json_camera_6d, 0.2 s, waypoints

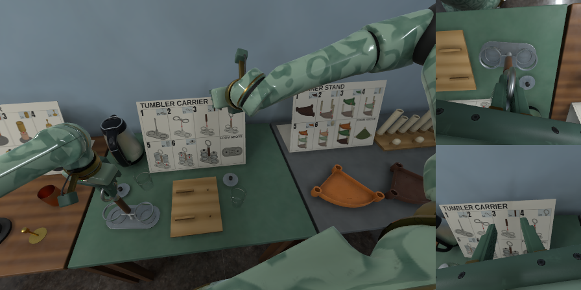R 13 -148 557, -28 -22 93, 94 -25 22, 40. L -308 135 529, 0 66 75, -99 -13 11, 7. Base. Camera 1463, 0 -66 -75
{"right": {"position": [0.013, -0.148, 0.557], "rotation": [-0.188, -0.941, -0.280, 0.942, -0.253, 0.219], "gripper": 0.040}, "left": {"position": [-0.308, 0.135, 0.529], "rotation": [-0.170, 0.742, -0.648, -0.986, -0.127, 0.113], "gripper": 0.007}, "base": [0.000, 0.000, 0.000]}

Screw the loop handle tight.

{"right": {"position": [0.013, -0.148, 0.558], "rotation": [-0.188, -0.941, -0.280, 0.942, -0.253, 0.219], "gripper": 0.040}, "left": {"position": [-0.307, 0.136, 0.531], "rotation": [-0.606, 0.597, -0.526, -0.796, -0.459, 0.395], "gripper": 0.000}, "base": [0.000, -0.001, 0.000]}
